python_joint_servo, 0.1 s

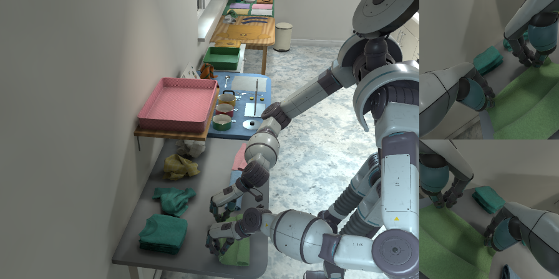R joints 60 9 -84 95 5 -78 72, 582 232 789, 11 1 -99, 96 25 11, 0, tips 21 47 154, 30 67 155, 6 62 155. L joints 20 68 -37 113 21 -40 51, 568 394 787, 10 1 -99, -99 10 -10, 0, tips 22 -45 155, 31 -65 156, 6 -63 155. Torso joints 534. Base. Camera 456 1285 1892, 13 -82 -56, -99 -15 -1
right.servo_j([1.039, 0.164, -1.466, 1.666, 0.081, -1.354, 1.260])
right.gripper.move(0.000)
right.move_thumb(0.021, 0.047, 0.154)
right.move_index(0.030, 0.067, 0.155)
right.move_middle(0.006, 0.062, 0.155)
left.servo_j([0.350, 1.181, -0.651, 1.964, 0.371, -0.697, 0.890])
left.gripper.move(0.000)
left.move_thumb(0.022, -0.045, 0.155)
left.move_index(0.031, -0.065, 0.156)
left.move_middle(0.006, -0.063, 0.155)
torso.move(0.534)
base.move(0.000, 0.000, 0.000)

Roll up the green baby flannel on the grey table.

right.servo_j([1.034, 0.170, -1.482, 1.695, 0.041, -1.370, 1.281])
right.move_thumb(0.023, 0.059, 0.150)
right.move_index(0.029, 0.059, 0.153)
right.move_middle(0.006, 0.057, 0.153)
left.servo_j([0.296, 1.193, -0.619, 1.992, 0.299, -0.681, 0.945])
left.move_thumb(0.022, -0.060, 0.151)
left.move_index(0.030, -0.055, 0.153)
left.move_middle(0.006, -0.060, 0.153)
torso.move(0.536)
